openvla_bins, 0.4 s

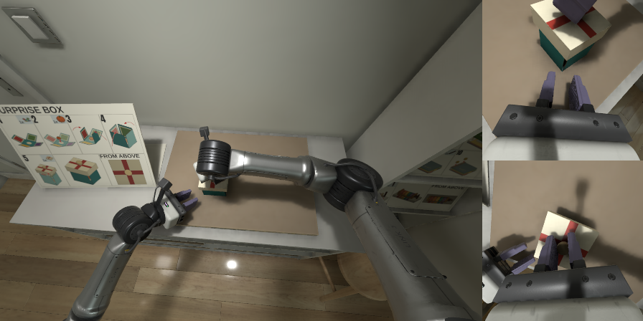R -89 34 602, -16 21 96, 88 -40 23, 20. L -165 124 615, 64 -22 74, 66 66 -37, 26. Base. Head -4 60. Camera 660, 0 -50 -87

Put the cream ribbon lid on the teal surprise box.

128 128 127 128 128 128 114 128 128 128 128 128 128 72 128 128 128 128 128
